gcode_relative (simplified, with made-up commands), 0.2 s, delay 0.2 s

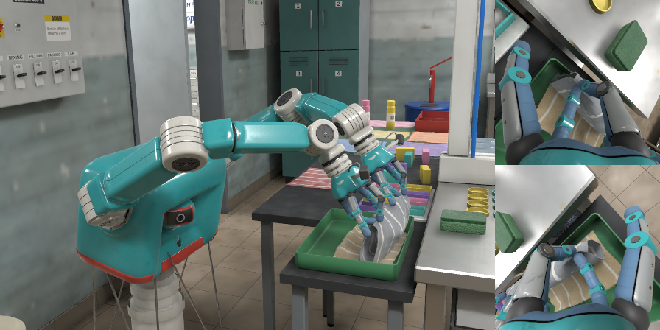R 698 -110 112, 57 5 -82, -82 -6 -57, 0, tips 0 -12 121, 79 0 120, 0 2 119, -79 0 120. L 704 99 115, 57 4 -82, 82 4 57, 0, tips 0 11 125, 79 0 120, 0 -2 126, -81 0 119. Base. Camera 973 -1194 509, -46 86 -24, 89 46 -3

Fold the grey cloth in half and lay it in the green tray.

T1 G91 G1 X-8.3 Y-0.4 Z-4.7 A-0.1 B1.5 C0.0 S0.4
T2 G91 G1 X-5.5 Y-0.6 Z-5.8 A-0.1 B0.8 C0.0 S0.1
